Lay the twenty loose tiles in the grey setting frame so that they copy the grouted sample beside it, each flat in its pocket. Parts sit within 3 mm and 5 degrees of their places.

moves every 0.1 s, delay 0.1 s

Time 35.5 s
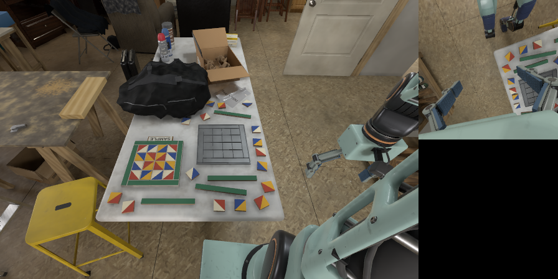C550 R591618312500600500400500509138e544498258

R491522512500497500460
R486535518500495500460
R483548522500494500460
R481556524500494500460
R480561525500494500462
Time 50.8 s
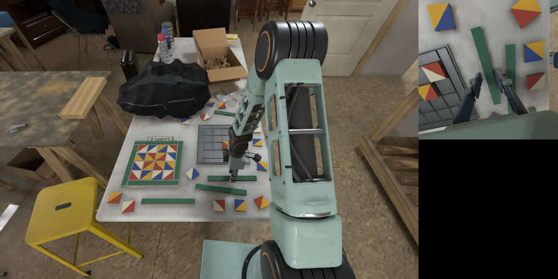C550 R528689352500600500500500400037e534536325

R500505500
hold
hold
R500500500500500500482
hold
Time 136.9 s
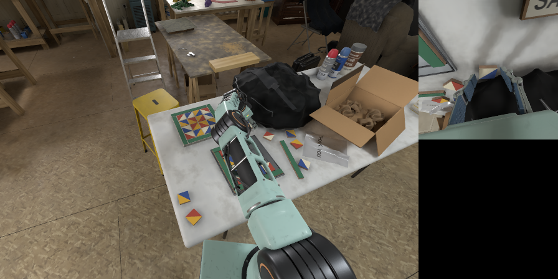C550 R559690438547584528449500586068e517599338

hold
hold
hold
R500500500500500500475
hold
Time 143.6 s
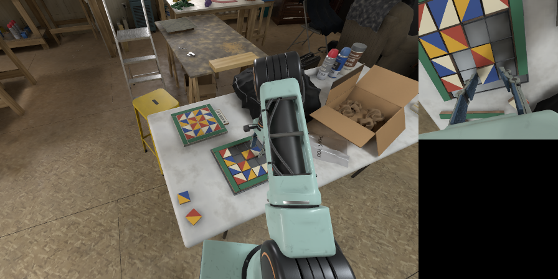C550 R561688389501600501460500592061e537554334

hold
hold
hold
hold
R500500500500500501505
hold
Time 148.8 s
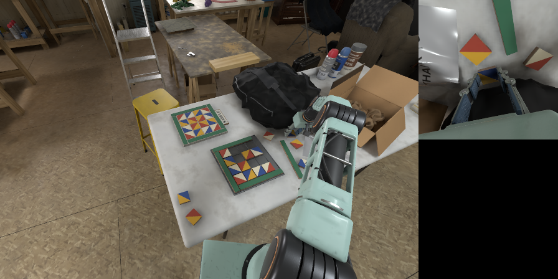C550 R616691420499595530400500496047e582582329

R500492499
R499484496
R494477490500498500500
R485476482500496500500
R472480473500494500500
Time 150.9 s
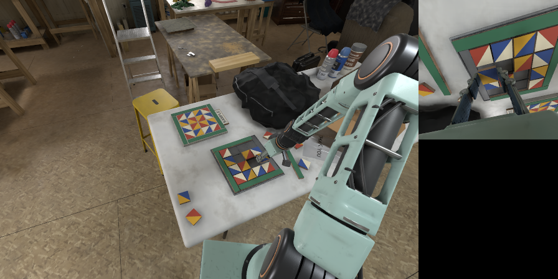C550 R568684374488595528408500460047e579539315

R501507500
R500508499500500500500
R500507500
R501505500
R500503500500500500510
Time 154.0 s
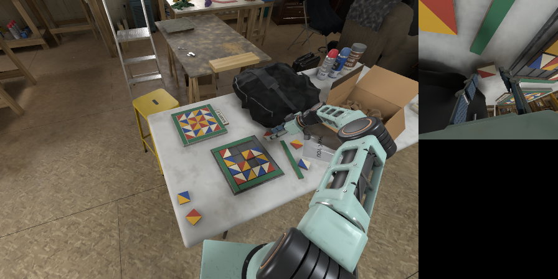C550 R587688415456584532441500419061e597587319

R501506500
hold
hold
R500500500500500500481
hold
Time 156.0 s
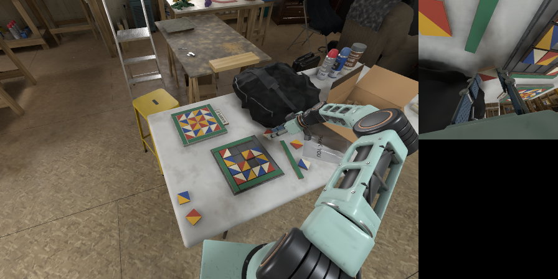C550 R585682412460584536434500425047e600577315

R453498476499521500500
R450502472499524501500
R458506474500522501500
R468507480500516501500
R482506488500509501500
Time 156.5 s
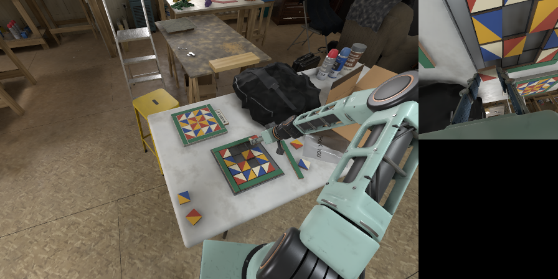C550 R562683399477584549410500457047e593554314

R493503495
hold
R500500500500500500500
hold
hold
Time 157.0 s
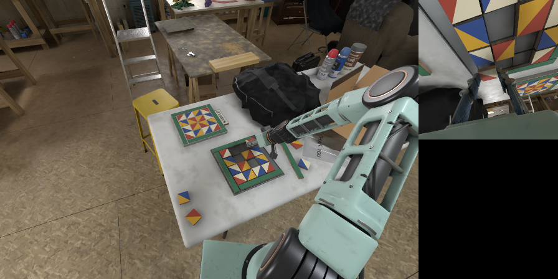C550 R559684396479584550407500462047e591553315

R500501500
R500504500500501500500
R499508500
R500510500
R500509500
R500506500
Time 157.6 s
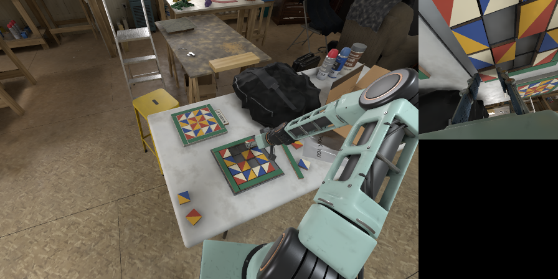C550 R558687396480584550407500463047e591555316

R500503500501500500510
R499502499500500500506
hold
hold
hold
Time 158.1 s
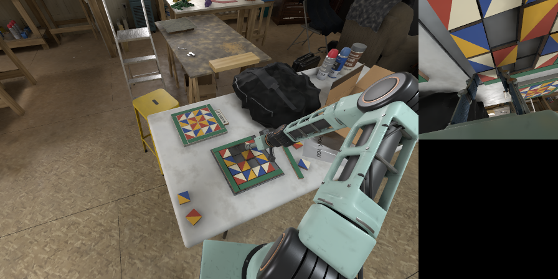C550 R558689396480584551407500463053e591557317

hold
hold
R501494499
R503487497500500500508
R511483496498500499500
R520484496495499498500
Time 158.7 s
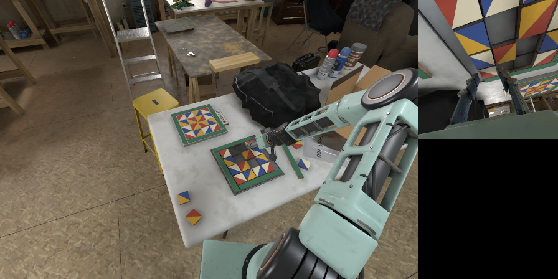C550 R559686396480584551407500463053e591554315

R535488503492498495500
R547495508488497494500
R554498512486496493500
R557499511485496492500
R558500509485496492500
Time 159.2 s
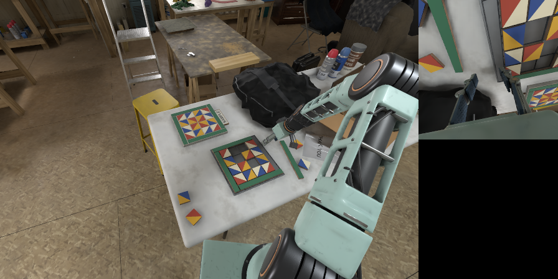C550 R582681399487594532409502458061e583548318

R559502508485496493500
R555506506486496493500
R552509506487497493500
R542511505490497494500
R533512504493498496500
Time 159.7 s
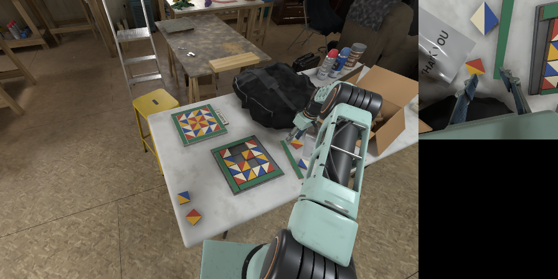C550 R612683403497600506413500451061e581568328

R519509503496499497500
R508505501
R502501501500500499500
hold
hold
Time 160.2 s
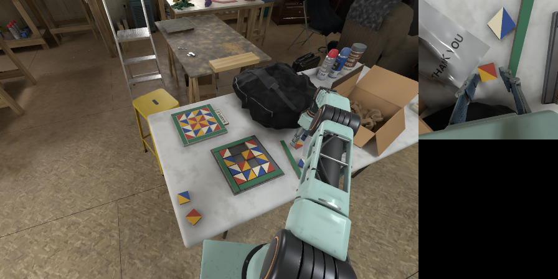C550 R619686403500600500414500450061e581586330

hold
R500505501
R500510502
R499512501
R500509501
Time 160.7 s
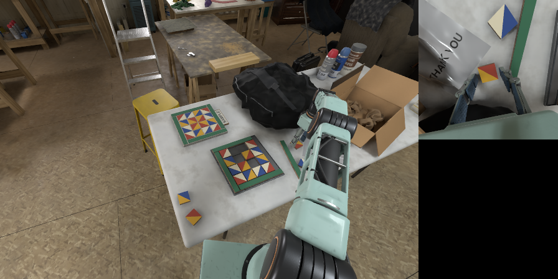C550 R619689404500600500413500450061e581588330

R500506500
R500503500
hold
R500500500500500500483
hold
hold
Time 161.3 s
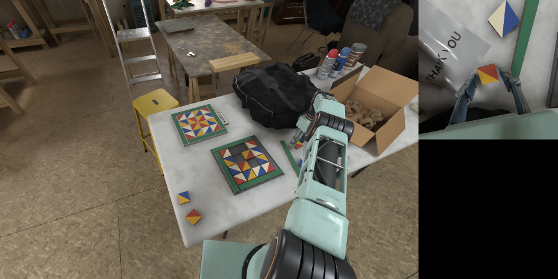C550 R619691404500600500413500450061e581591330

hold
hold
hold
R500493500
R499484500
R491476496500501500500
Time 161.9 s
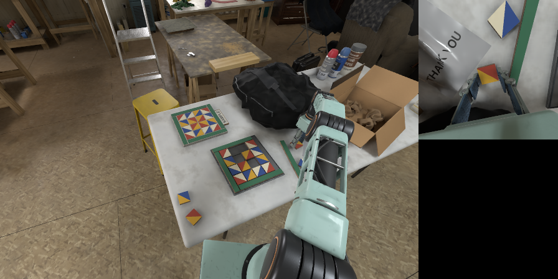C550 R619690404500600500414500450047e581590330

R481474490
R466478483500502500500
R455485477e477441497
R446492472499503500500
R440497469498504501500
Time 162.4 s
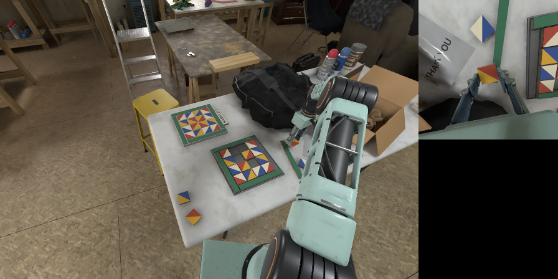C550 R605679397501600502412501452047e575562329

R436500467498504501500
R436501467499503501500
R437504468499503501500
R438509469499503501500
R450512475499503500500
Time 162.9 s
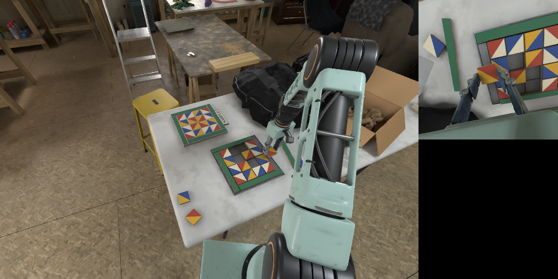C550 R575678382500600501410501457047e557541325

R463512481
R479509490499501501500
R492505496
R499501499
R500500500
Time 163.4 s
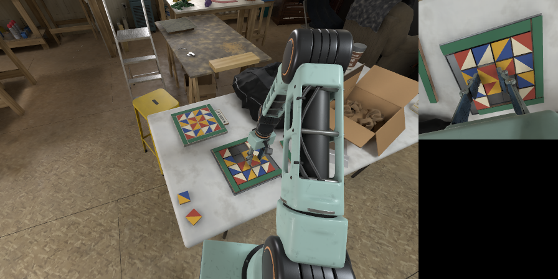C550 R555684371500600500408500461047e547539326

hold
hold
R500503501
R500506501
R500507501
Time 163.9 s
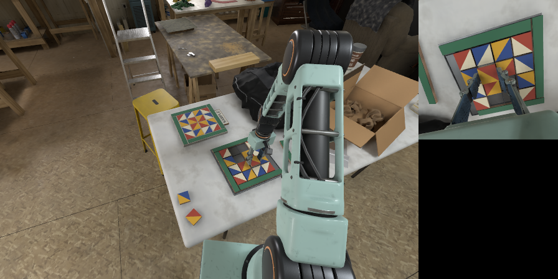C550 R555685372500600500408500461047e548540326

R500506501
R500504500
R500502500
R500501500
R500500500500500500510
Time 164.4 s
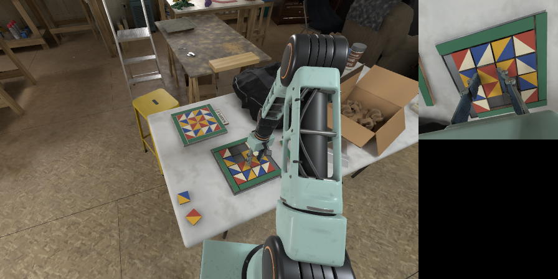C550 R555687372500600500408500461047e548542328

R500500500500500500506
hold
hold
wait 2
R500495500
R502490500500500500484
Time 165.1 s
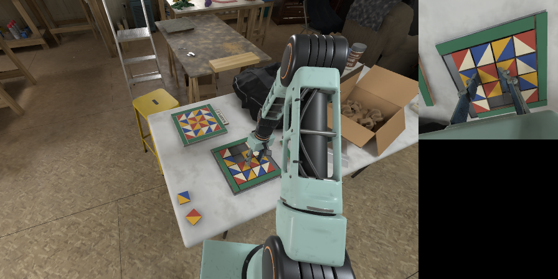C550 R555687372500600500408500461054e548542328

R509487501500501500500
R519488503500503500500
R536491507500505500500
R550496508500507500500
R559500510500508500500
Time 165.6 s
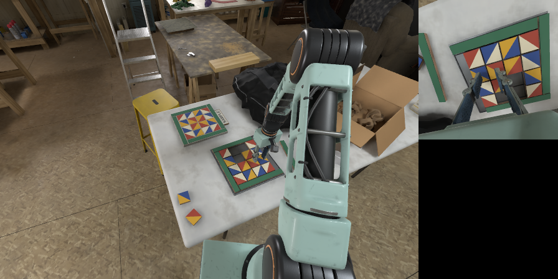C550 R564682374500600500406500465038e553539325

R562501511500508500500
R561505510500508500500
R559508509500508500500
R546510507500506500500
R532510505501504499500
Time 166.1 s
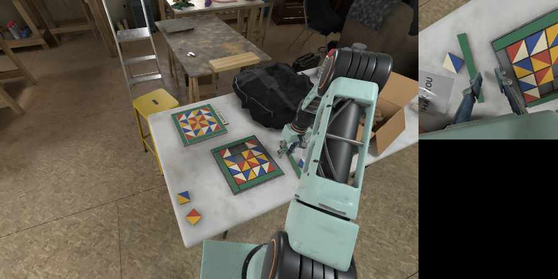C550 R596683379499600500402499479038e570549326

R515507503501502499500
R505503501
hold
R500500500
hold
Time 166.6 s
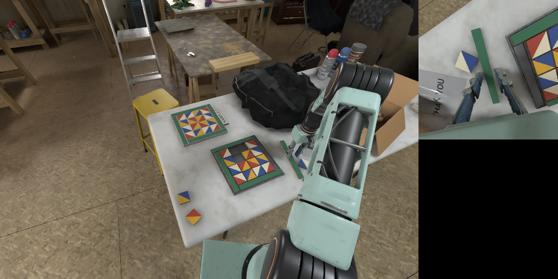C550 R605686381500600500401500483038e575554326

hold
R500505500500501500500
R501509500
R501510500
R500508500
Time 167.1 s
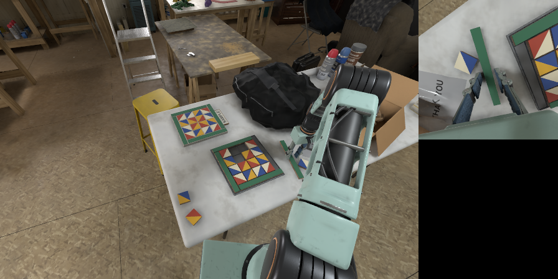C550 R605689381500600500401500484038e575556326

R500505500
R500503501
hold
hold
R500499500500500500482
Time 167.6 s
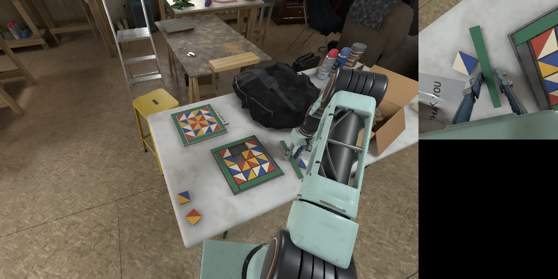C550 R605691381500600500401500484038e576558327

hold
hold
hold
hold
hold
R500494500500500500495
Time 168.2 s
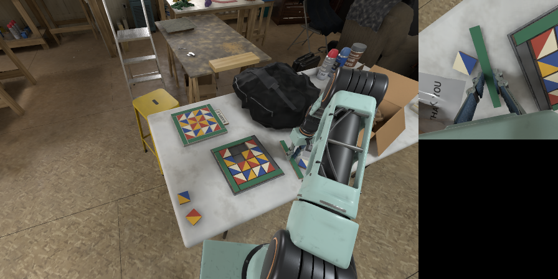C550 R605691381500600500401500484024e576558327

R499486500
R492479503500498500500
R482478505500496500500
R467483510500493500500
R455491513499491500500
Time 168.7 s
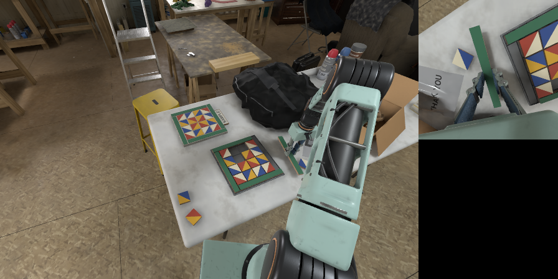C550 R599682382500600501402500480024e573552326

R448499515499489499500
R448504516500489500500
R458507512500491500500
R472507508500494501500
R486505504
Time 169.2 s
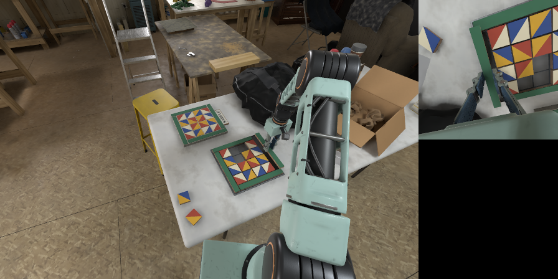C550 R574683389501600500407501462024e559550330

R495502502
hold
hold
hold
R500503500500499500500
R500505500
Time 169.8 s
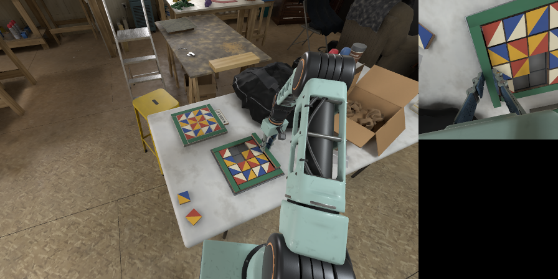C550 R572684390500600500408500461024e558551331

R500506500
R500506500
R500504500
R500502500
hold
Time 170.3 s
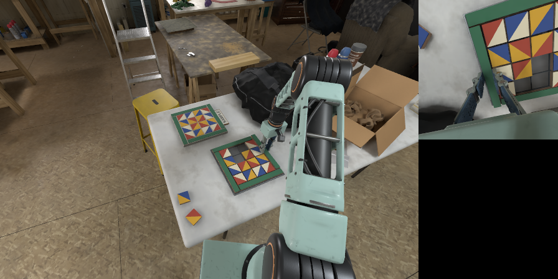C550 R572687390500600500408500461024e558554332

R500500500500500499510
R500500500500500499505
R499500500500500500500
hold
hold
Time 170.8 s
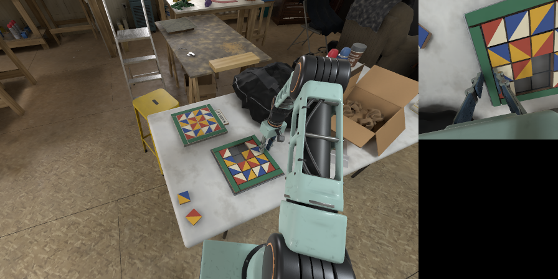C550 R572687390500600500408500461029e558554332

hold
R500495500
R502490499500499500532
R509487496500497500500
R518487493500493500500e510489492
R533491487500487500500e520492490
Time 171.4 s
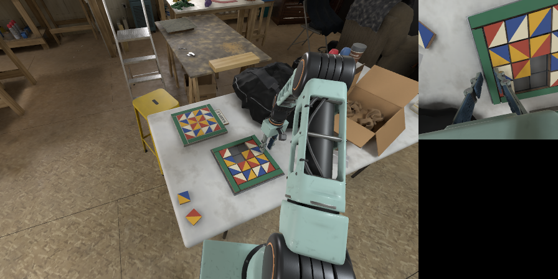C550 R574684389500600500409500459038e559551330

R548495481500482500500e532495487
R556498477500480501500
R557501477500479501500
R557505477500479500500
R554508478500480500500
